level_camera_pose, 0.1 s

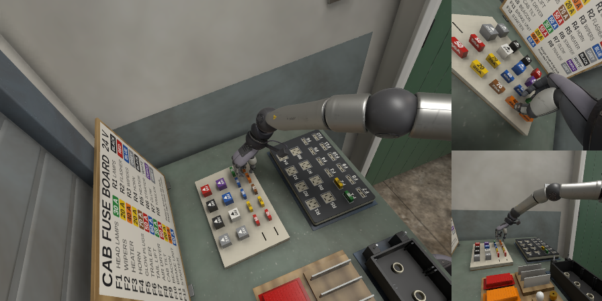R -63 673 449, 0 100 0, -94 0 -35, 8, tips 12 24 105, 13 54 105, 5 37 62, -8 34 55. Base. Camera 737, -15 77 63, 98 19 0
R484668362500600500406500465008t500500500i500500500m500500500r500500500 B500500500

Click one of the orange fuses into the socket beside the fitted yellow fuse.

R484670362500600500406500465009
